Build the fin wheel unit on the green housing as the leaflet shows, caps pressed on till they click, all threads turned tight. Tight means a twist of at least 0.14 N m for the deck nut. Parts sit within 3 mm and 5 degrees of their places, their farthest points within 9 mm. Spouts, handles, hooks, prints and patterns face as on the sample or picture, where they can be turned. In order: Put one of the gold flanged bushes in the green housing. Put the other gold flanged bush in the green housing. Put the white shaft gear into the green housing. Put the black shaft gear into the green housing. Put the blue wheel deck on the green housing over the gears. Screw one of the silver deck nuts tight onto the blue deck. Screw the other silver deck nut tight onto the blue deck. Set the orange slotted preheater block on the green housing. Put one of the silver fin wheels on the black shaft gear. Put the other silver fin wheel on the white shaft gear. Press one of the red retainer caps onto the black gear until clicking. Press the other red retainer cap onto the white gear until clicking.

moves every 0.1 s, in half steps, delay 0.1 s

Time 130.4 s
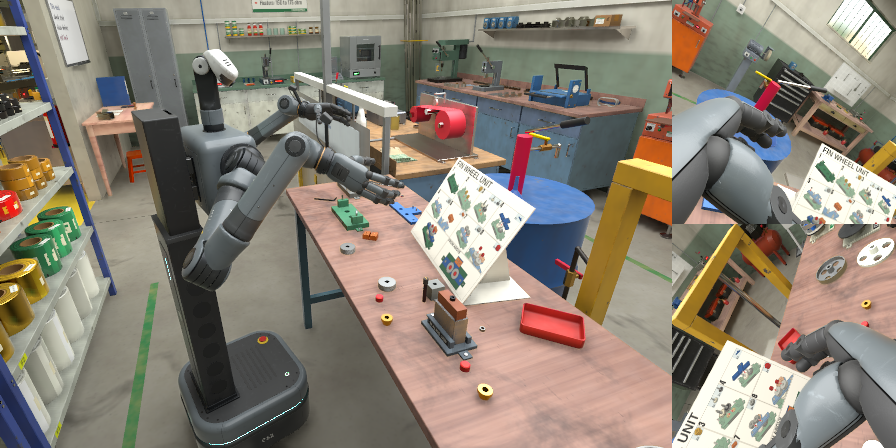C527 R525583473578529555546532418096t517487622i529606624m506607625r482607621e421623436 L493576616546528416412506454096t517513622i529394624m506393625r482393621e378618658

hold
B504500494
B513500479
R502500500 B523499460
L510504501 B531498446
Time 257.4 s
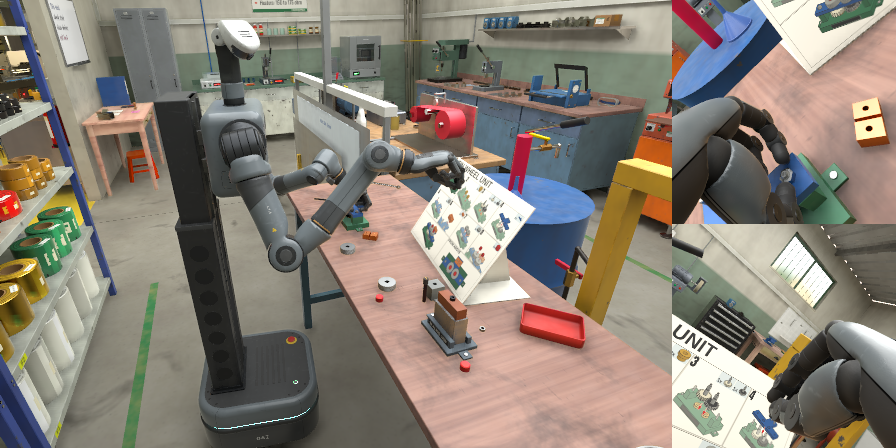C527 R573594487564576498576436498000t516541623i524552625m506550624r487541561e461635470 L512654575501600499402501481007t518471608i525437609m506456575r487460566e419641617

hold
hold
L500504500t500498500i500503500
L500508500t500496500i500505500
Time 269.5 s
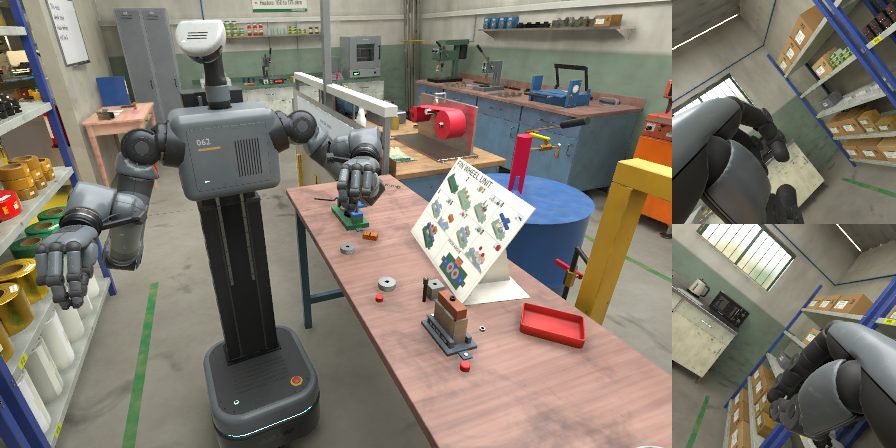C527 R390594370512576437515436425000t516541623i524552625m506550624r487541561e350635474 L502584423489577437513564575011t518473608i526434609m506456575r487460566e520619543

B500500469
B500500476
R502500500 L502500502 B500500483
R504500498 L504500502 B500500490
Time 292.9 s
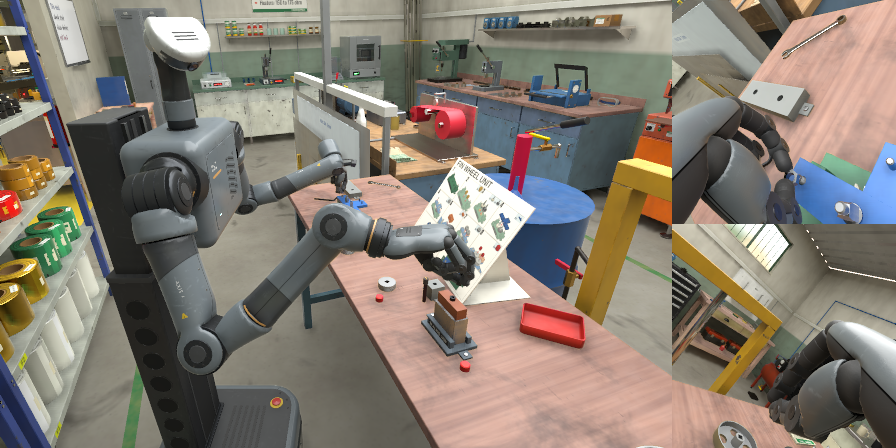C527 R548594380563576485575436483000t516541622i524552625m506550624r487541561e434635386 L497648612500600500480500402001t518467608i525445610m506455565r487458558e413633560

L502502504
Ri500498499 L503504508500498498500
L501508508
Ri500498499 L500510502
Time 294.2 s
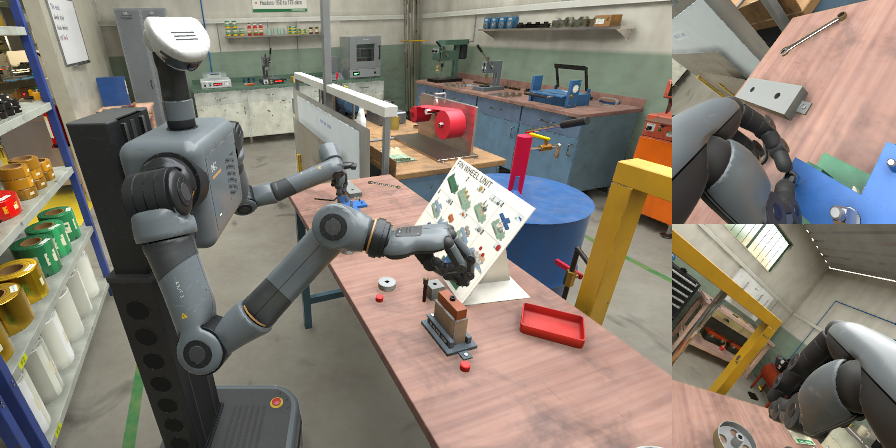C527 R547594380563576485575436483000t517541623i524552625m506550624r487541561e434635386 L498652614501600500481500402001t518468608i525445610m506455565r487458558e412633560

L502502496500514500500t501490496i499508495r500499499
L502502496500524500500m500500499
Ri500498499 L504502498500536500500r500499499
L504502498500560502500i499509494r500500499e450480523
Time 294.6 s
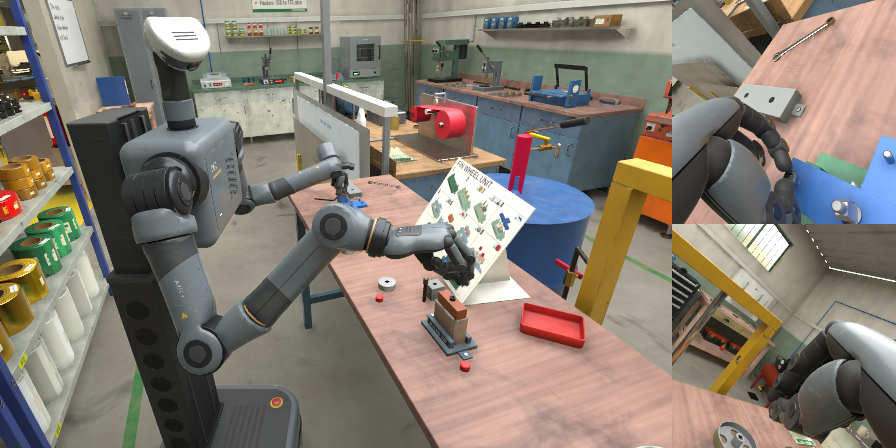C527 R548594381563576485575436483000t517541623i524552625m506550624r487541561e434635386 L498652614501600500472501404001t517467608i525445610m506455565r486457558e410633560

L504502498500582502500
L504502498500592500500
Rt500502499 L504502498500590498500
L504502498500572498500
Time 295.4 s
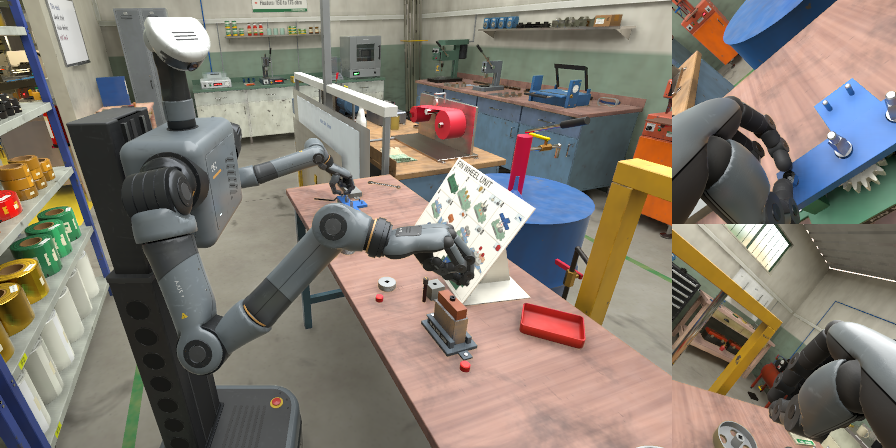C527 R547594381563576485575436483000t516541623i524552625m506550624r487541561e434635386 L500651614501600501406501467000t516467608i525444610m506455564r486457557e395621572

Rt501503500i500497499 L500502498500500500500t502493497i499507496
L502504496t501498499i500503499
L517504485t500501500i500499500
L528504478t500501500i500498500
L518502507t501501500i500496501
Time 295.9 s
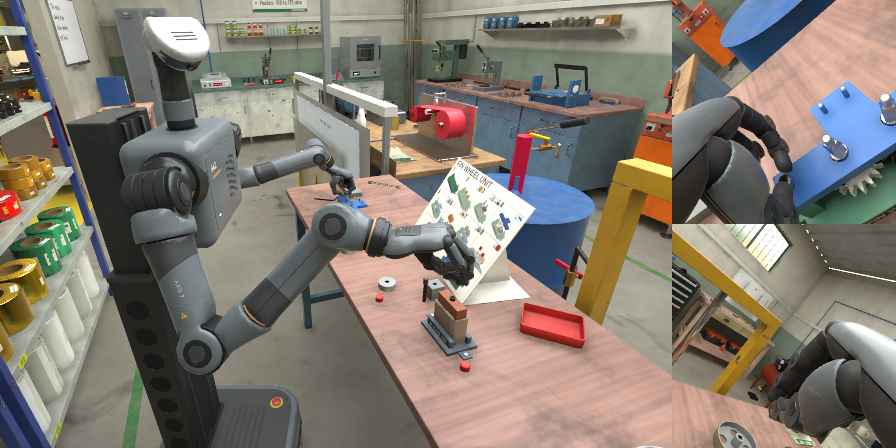C527 R547594381563576485574435483000t517541623i524553625m506550624r487541561e434635386 L501652612501600501405501467004t515471609i525445609m506455564r486457557e396621572

L497502542t502499499i500497500
L473504542t500501499i501493500m500500502r500501501
L461506517t499500497m500501505r500501505
Rt500502499 L478500476t500499499i500496500m500500506r500502506
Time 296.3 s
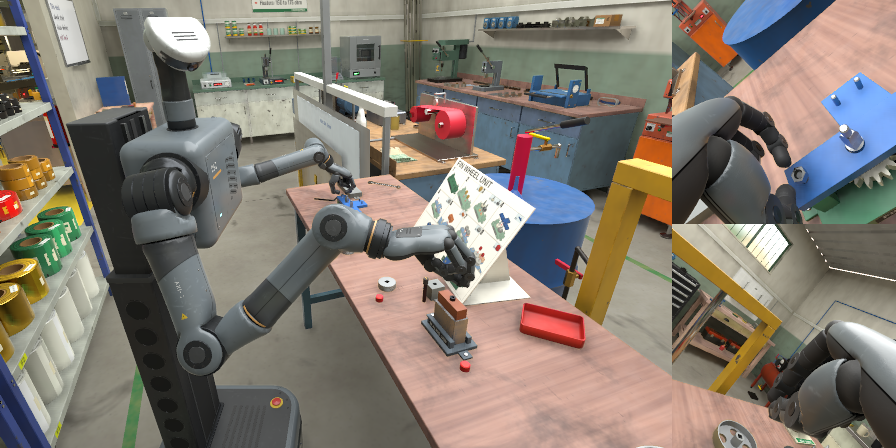C527 R548595380563577485575436483000t517541623i524553625m506550624r487541561e434635386 L498652617501600500405501468009t517472609i525438610m506455565r487458557e396620573

R498498498 L506496448i500499499m500500506r500502506
L533498456i500502499m500500505r500501505
L545500487i500503499m500501504
L524502530r500500502
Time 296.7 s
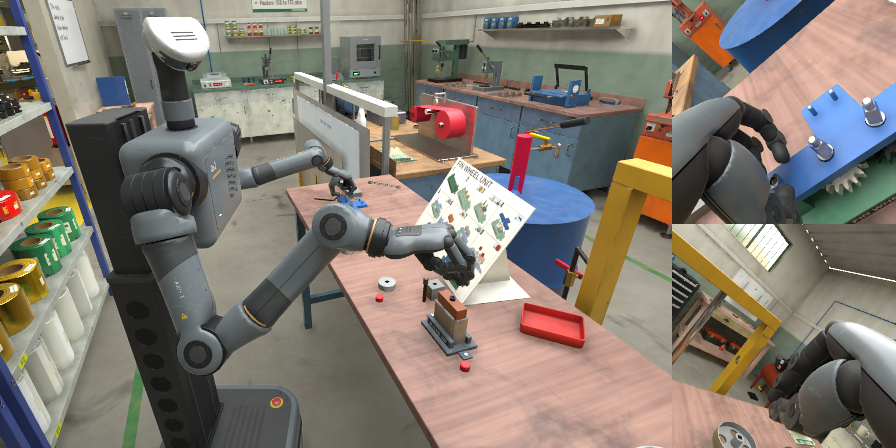C527 R548594380563576485575436483000t516541623i524552625m506550624r487541561e435635386 L501652610501600501405501467008t517471608i525436609m506456573r487460565e394622571

L490502553m500500502
L459500547r500500501
L446502530
R497496512 L468504498t489497499
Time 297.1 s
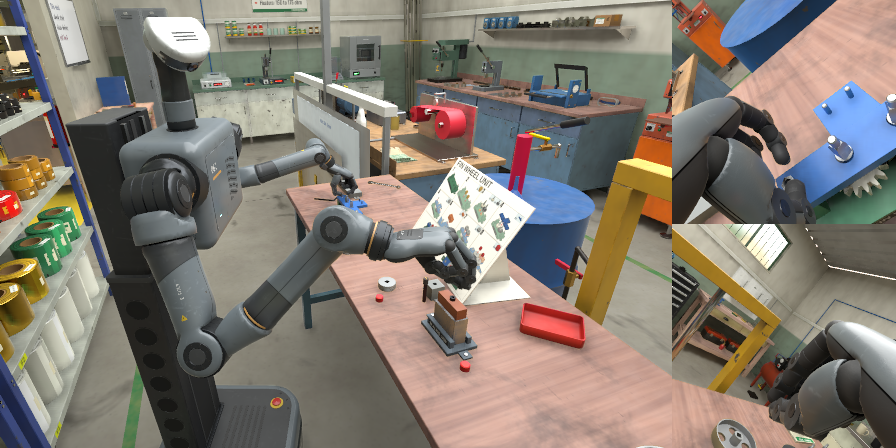C527 R548595379563577485575436482000t516541623i524552625m506550624r487541561e434635386 L499651615501600501406501467009t521472609i525437609m506456575r487460566e397620573

Rt501503499 L505504456t498499499
R502502494 L539500453
R501506482 L557502460t501500500
R499506478502502500500 L536498498
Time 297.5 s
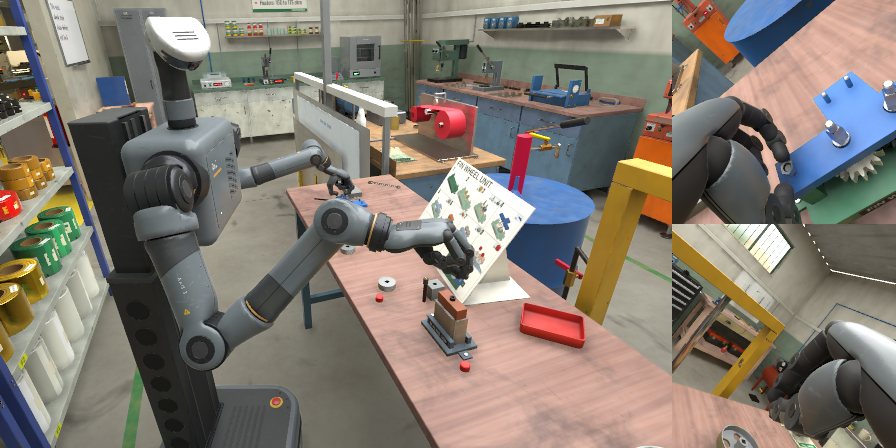C527 R548594383563576485575435484000t517541623i524552625m506550624r487541561e435635386 L500653612501600500406501466008t517471607i525436609m506456575r487460567e393621571

R497502490 L499496542
R497494510 L463502548
R501494516498498500500 L444504532t496497499
R503496516 L458504499t490500500
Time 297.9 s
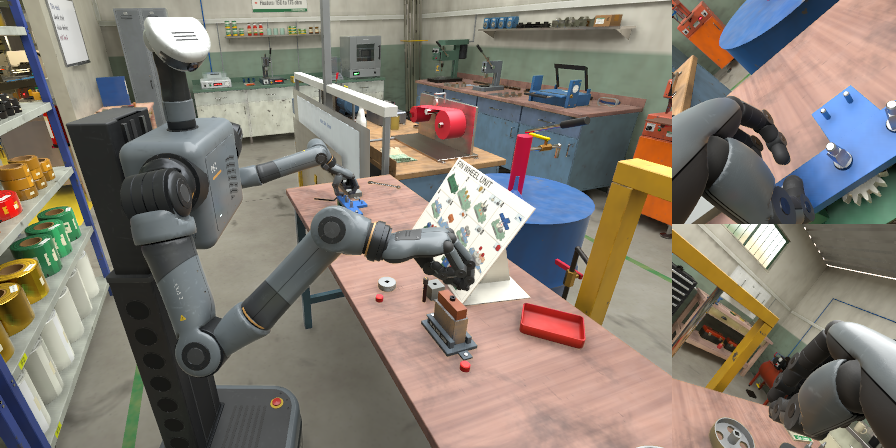C527 R547595378563577485574436482000t517541623i524552625m506550624r487541561e434635386 L501652613501600500405501468005t528468607i525437609m506456575r487460567e398621573

R501496512 L486502477t487503501
L524504472t496501500i500501499
R500502496 L543504487t500501500i500504498
R497504490 L531498518
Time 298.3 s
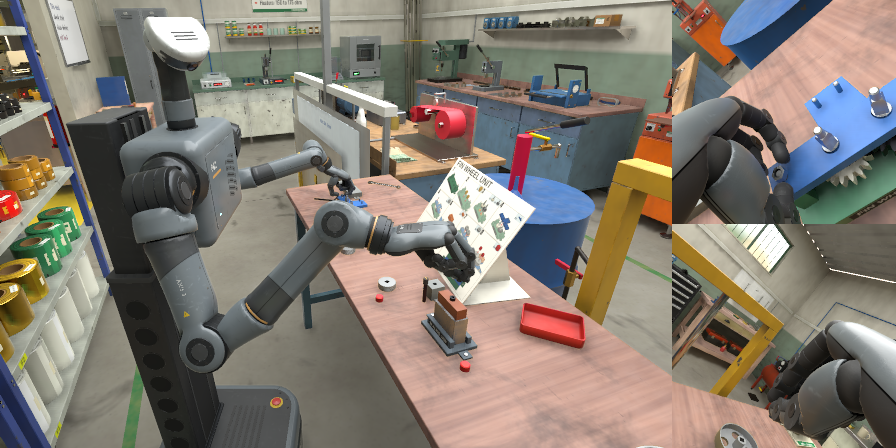C527 R548594382563576485575435484000t517541623i524552625m506550624r487541561e435635386 L499653611501600500406501467007t516470608i525436609m506456575r487460567e394622570

R497502492 L499498544
R496498498t500502499 L471502540t500496498
L461506515t499495498i500500501
L478504474t500498500
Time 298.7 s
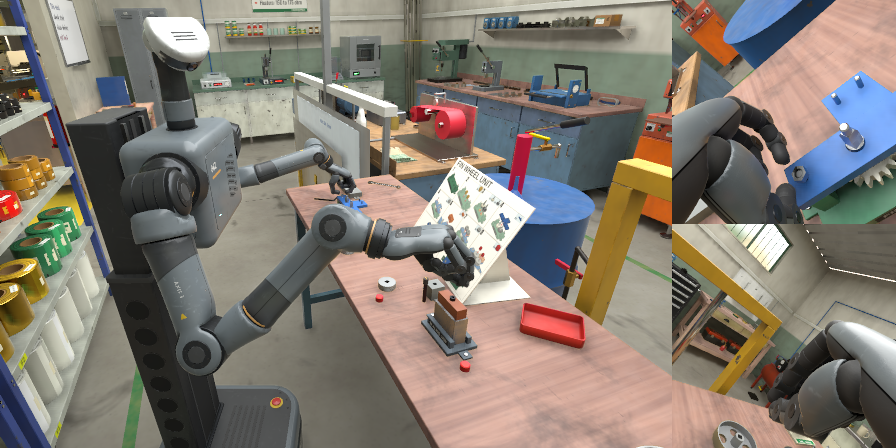C527 R547594380563576485575435483000t516541623i524552625m506550624r487541561e434635386 L498653617501600500406501467008t518471608i525437608m506456575r487460567e396620573

R500500498 L506498446
L533498456t500501500
R502502500 L543498489i500502499
L522500530
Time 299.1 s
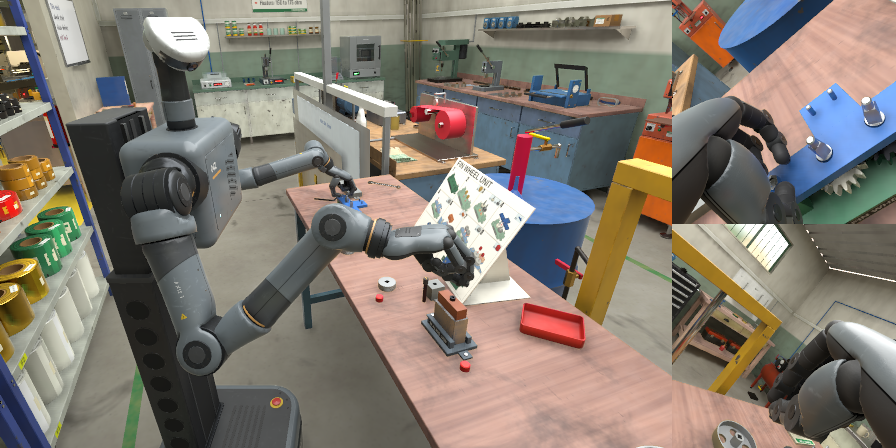C527 R547594380563576485575436483000t516541623i524552625m506550624r487541561e434635386 L501652610501600501406501467007t517470608i525437609m506456575r487460567e395622570

R502498506 L490502553
L459502545t498499500
L446504528t491498500
R499496512 L462504499t487501501
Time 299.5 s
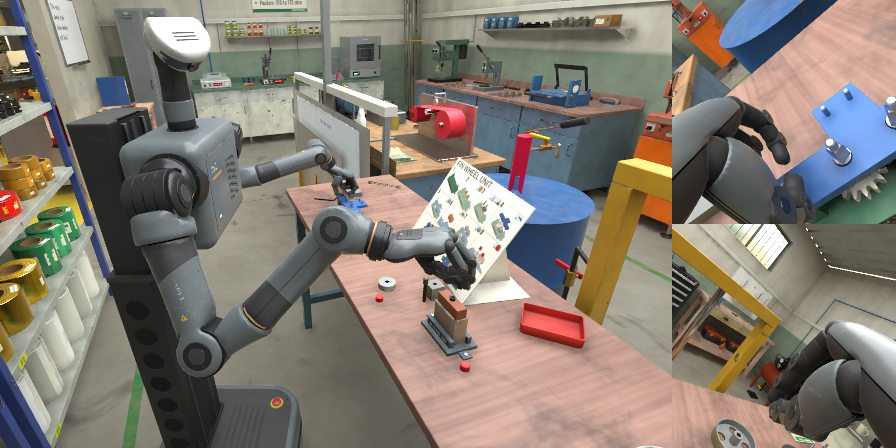C527 R548595378562577485575436482000t516541623i524552625m506550624r487541561e434635386 L501652613501600500405501468005t528468607i525437609m506456575r487460567e397621572

R499492516 L492504473
R500498506 L528504466t499501500
R499504488t501503499 L546502479
R499504486 L531498516i500502499
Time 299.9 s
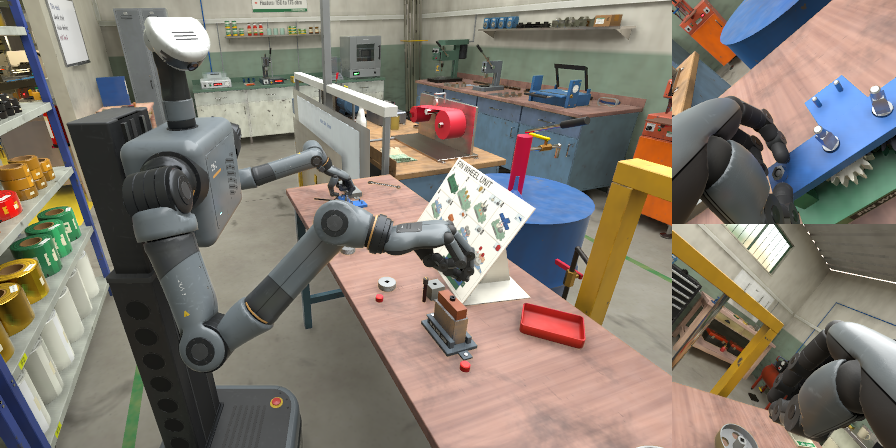C527 R548594382563576485575435484000t516541623i524552625m506550624r487541561e435635386 L500653611501600500406501467007t516470608i525436609m506456575r487460567e394622570

R496500494 L497500546t501500500
L465502546i500499500
R499496510 L450502531t493496499i500499500
R503496514 L468504496t491495498
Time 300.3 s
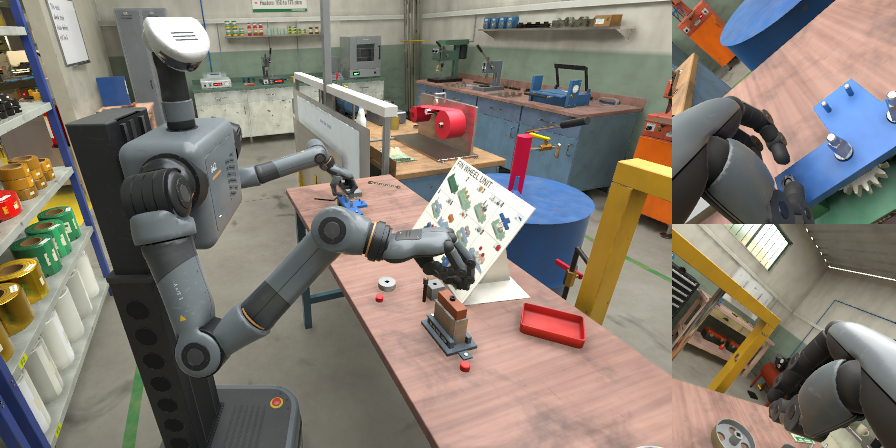C527 R547595379563577485575436483000t517541623i524552625m506550624r487541561e434635385 L499652616501600501406501467009t521472608i525437609m506456575r487460567e397621572

L503502454t498499499
R502502496 L535498452i500501500
R499504488 L548500473t501501500i500505499
R499502492 L527498520i500502500
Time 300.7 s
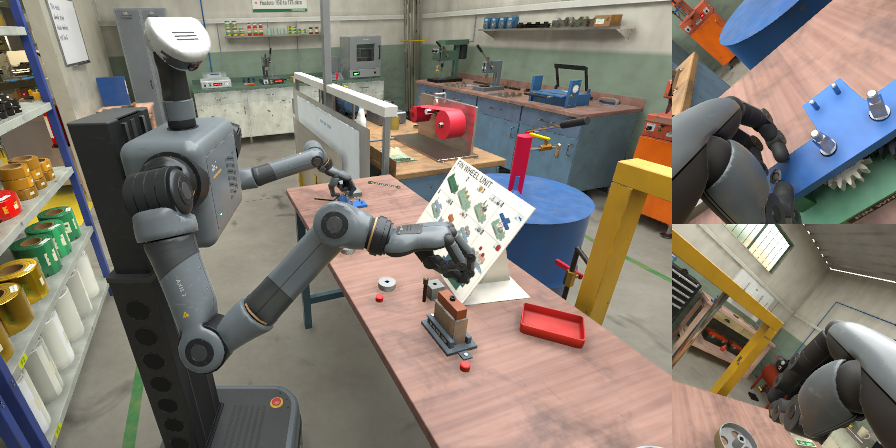C527 R548594381563576485575436483000t517541623i524552625m506550624r487541561e435635386 L501653610501600500406501467007t517470607i526436609m506456575r487460567e394622570

R498498502 L492502552
R498496506 L461502547
R500496506 L446502528t492499501
R501496512 L460502499t488502501
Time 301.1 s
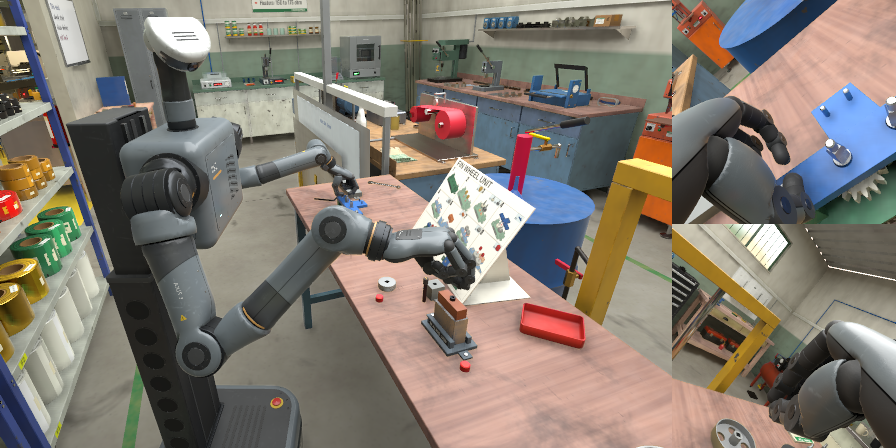C527 R547595378562577485575436483000t517541623i524552625m506550624r487541561e434635385 L501653613501600500405501468004t528467606i525437609m506456575r487460567e397621572

R499494516 L483504479500498500500t486504502
L509506485t497501500
R499502492 L518506503500502502500t501500500
R497504488 L513502509i500503499
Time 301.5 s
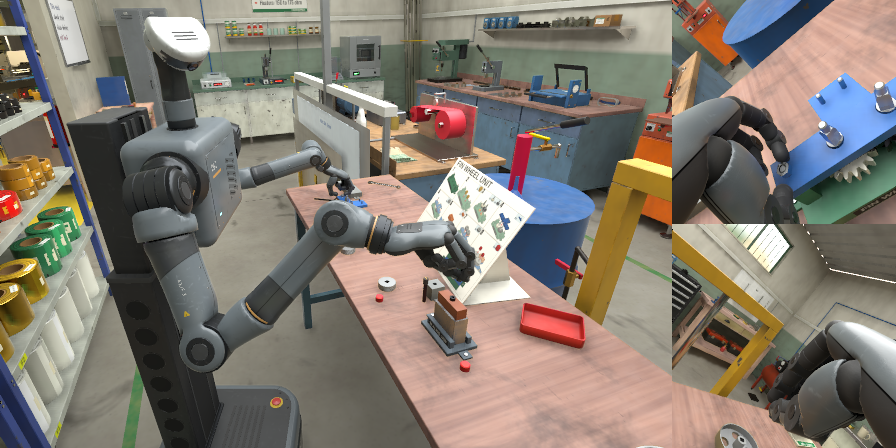C527 R548594382563576485575435484000t517541623i524552625m506550624r487541561e435635386 L498653613501600500406501466008t515471608i526436609m506456575r487460567e393622570

R496500494 L508500503
hold
Li500499500
L502498496
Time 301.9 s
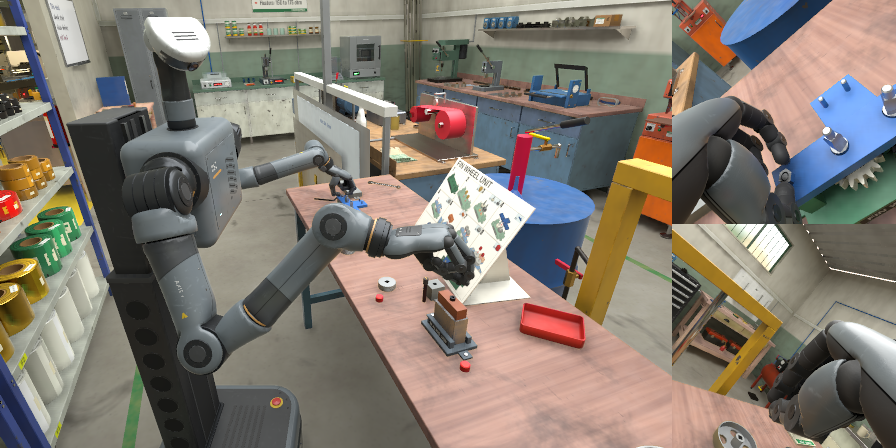C527 R547594381563576485575435483000t517541623i524552625m506550624r487541561e434635386 L500653614501600501406501467007t517470608i525438608m506456575r487460567e395621571

L517498485
R500500502 L527498480
L513498511
L491500543
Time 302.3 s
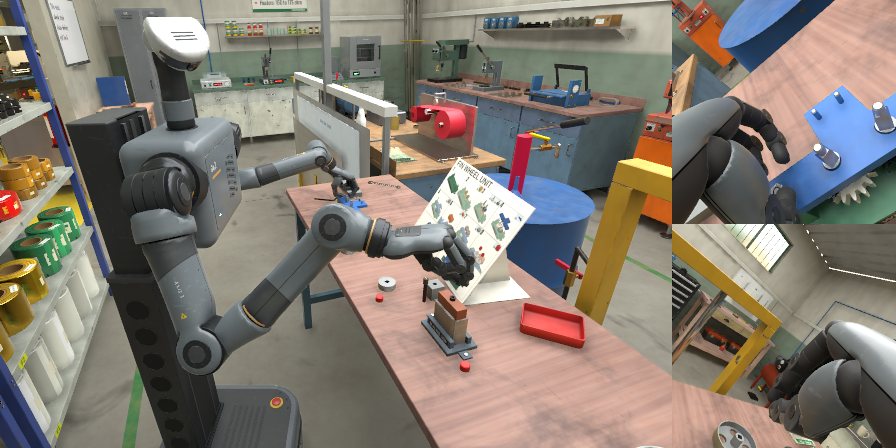C527 R547594380563576485575435483000t517541623i524552625m506550624r487541561e434635386 L503653611501600501405501467010t517473609i525437609m506456575r487460567e397622571

R504500502 L465502546t498496498
R503498508 L452502529t493494497
L475506484
L507500450t499500500
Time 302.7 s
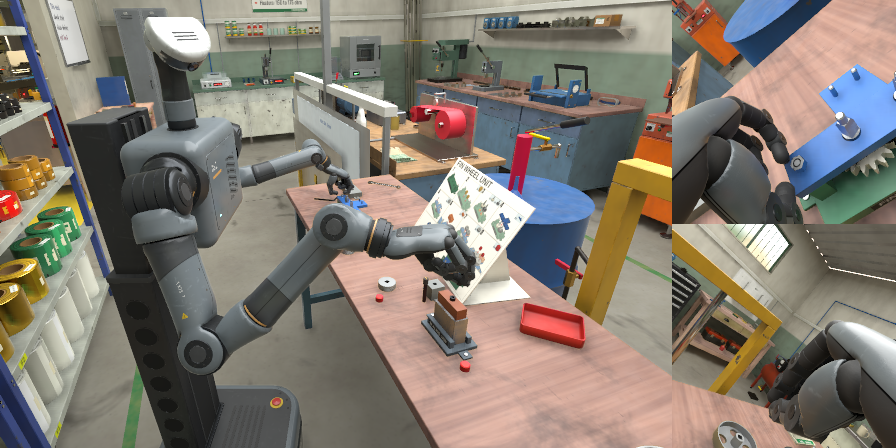C527 R548594381563576485575435483000t517541623i524552625m506550624r487541561e435635386 L496653617501600501406501467007t517470607i525437609m506456575r487460567e394620572

L535498452t500501501
R501504490 L546498479i500504499
Rt500502499 L526500526
R498498504i500498499 L492502556
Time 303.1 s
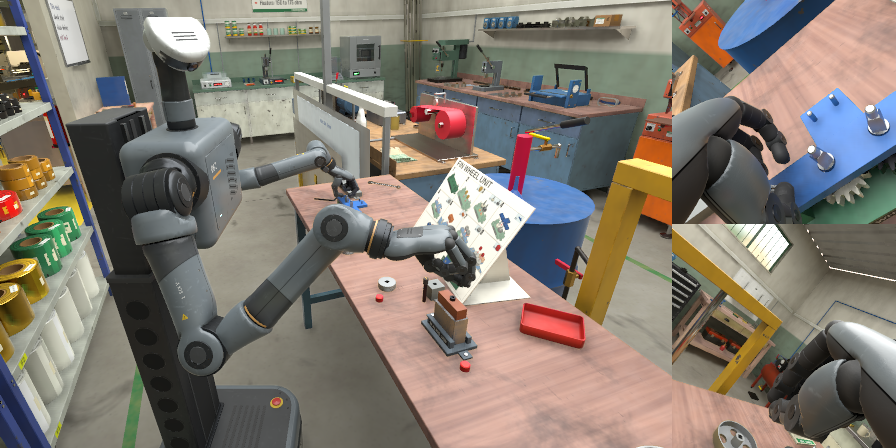C527 R548595380563577485575436483000t517541623i524552625m506550624r487541561e435635386 L503653610501600501405501467007t517470608i525437609m506456575r487460567e397622571

Ri500498500 L461502547
R499498508 L446504528t494499499
L462504499t490502500i500499500
R499492514i500498499 L490504475500498500500t488502500
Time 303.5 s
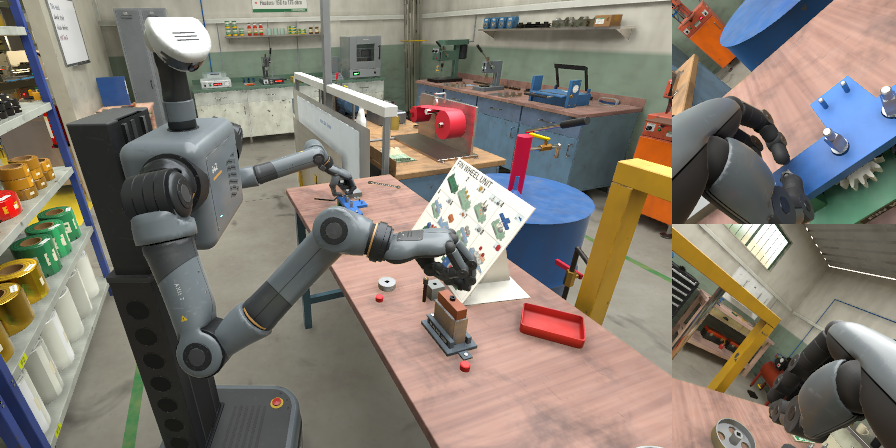C527 R548595379562577485575436483000t516541622i524552625m506550624r487541561e434635386 L498653615501600501406501467007t522470607i525437609m506456575r487460567e395621571

R500496506t501503500i500498499 L526504468t496500500i500503499
R501504492 L545504481t499500500
R499504488 L531498516500502500500
R496500494 L497500546t501500500
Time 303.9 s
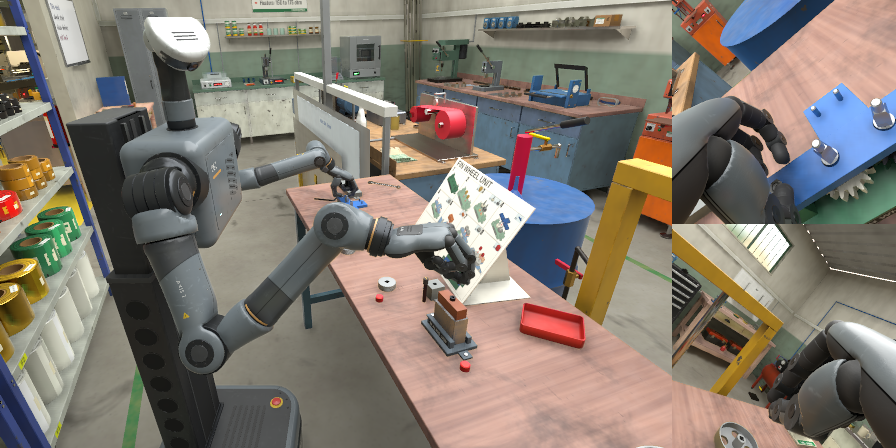C527 R548595381563577485575436483000t517541623i524552625m506550624r487541561e435635386 L502653611501600501406501466010t516474608i525437609m506456575r487460567e396622571

L469500544t500495498
L459502519
R502500502 L478502476t500498499
R502502498 L506498446
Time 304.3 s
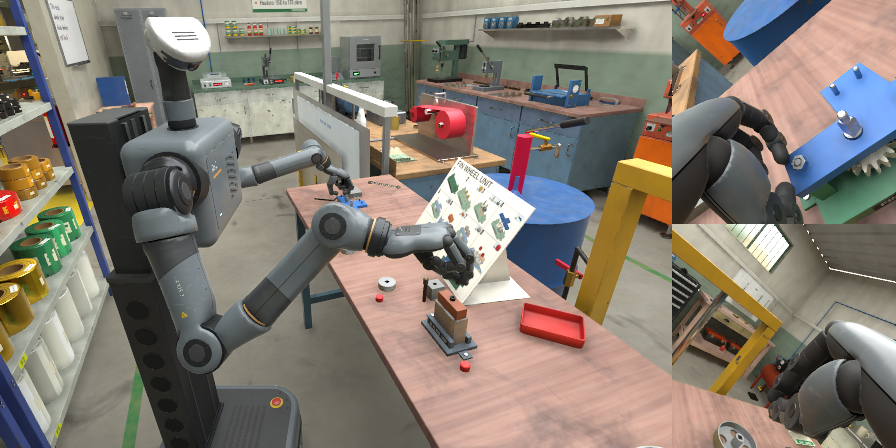C527 R547594381563576485575435484000t517541623i524552625m506550624r487541561e434635386 L496653617501600500406501467007t518470607i525437609m506456575r487460567e394621572

L533498454
L543500487
L522500532
L490502555
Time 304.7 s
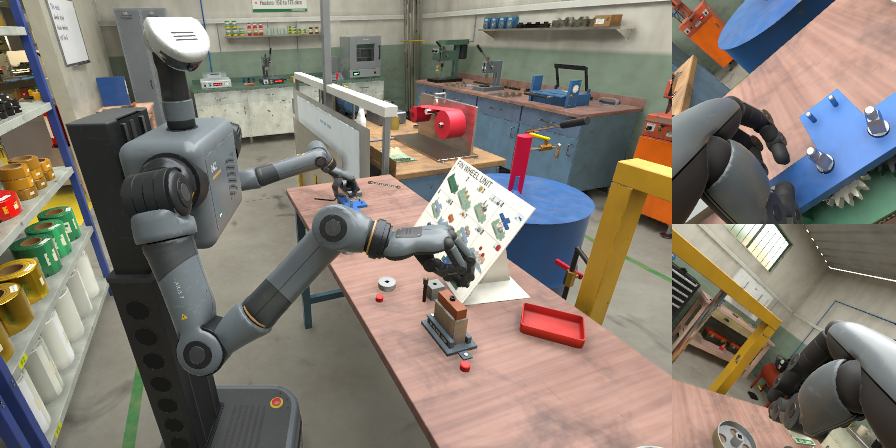C527 R548595380563576485575436483000t517541623i524552625m506550624r487541561e434635386 L503653610501600501406501467007t518470607i525437609m506456575r487460567e397622571

R500498504 L459500547
Ri500497499 L446502528t493499501
R499494512 L464504500t490500501
R499494512 L501506462t495500500
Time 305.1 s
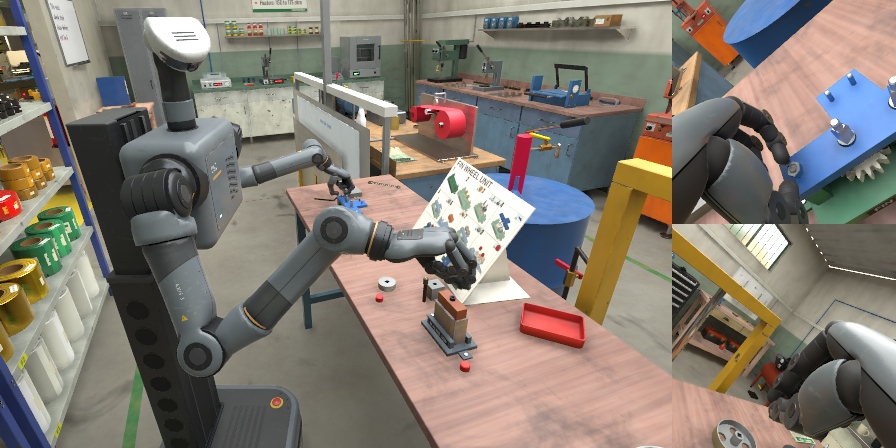C527 R548595380563577485575436483000t517541623i524552625m506550624r487541561e434635386 L496653616501600501406501467008t520471608i526436609m506456575r487460567e394621571

R500502498 L533502458t498500500
R499506486 L548498475
R497502490 L529496518
R498496500 L495502550
